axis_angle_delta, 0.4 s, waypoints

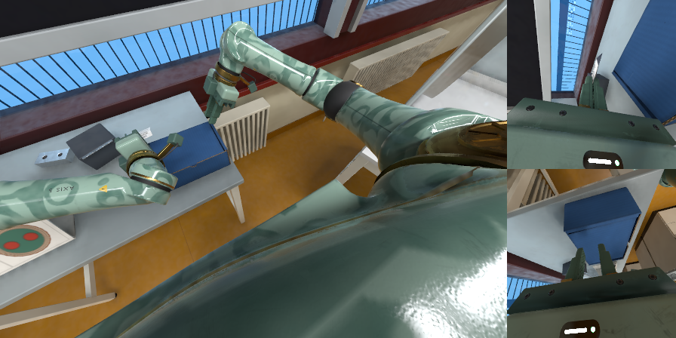R 532 -121 1001, 2 54 -84, -100 3 0, 26. L 518 88 1027, 94 10 -32, -32 -5 -95, 0. Base. Camera 113 -34 1386, 42 -25 -87, -50 -86 0

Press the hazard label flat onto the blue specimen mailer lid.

right position: 0.0 0.1 0.0; rotation: -0.50 -0.55 -0.68 0.1
left position: -6.4 -9.9 0.2; rotation: 0.03 -0.06 -1.00 8.7; gripper: 0.1
